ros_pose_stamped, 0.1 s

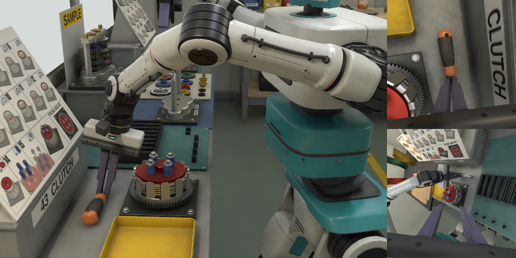R 382 -226 307, 15 69 -71, -9 -70 -71, 46. L 550 -2 10, 23 -3 -97, 95 -22 23, 6. Base. Camera 484 970 549, -14 -92 -37, -99 15 0
right_pose: {position: {x: 0.3815, y: -0.2259, z: 0.3065}, orientation: {x: -0.921, y: 0.069, z: -0.051, w: 0.379}}
right_gripper: {position: 0.0461}
left_pose: {position: {x: 0.5503, y: -0.0023, z: 0.0101}, orientation: {x: 0.776, y: 0.619, z: 0.084, w: 0.083}}
left_gripper: {position: 0.0061}
base: {forward: 0.0000, left: 0.0000, turn_left: 0.000}

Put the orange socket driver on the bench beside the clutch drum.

right_pose: {position: {x: 0.3819, y: -0.2260, z: 0.3062}, orientation: {x: -0.921, y: 0.070, z: -0.050, w: 0.380}}
left_pose: {position: {x: 0.5495, y: -0.0015, z: 0.0084}, orientation: {x: 0.776, y: 0.620, z: 0.082, w: 0.083}}
left_gripper: {position: 0.0191}
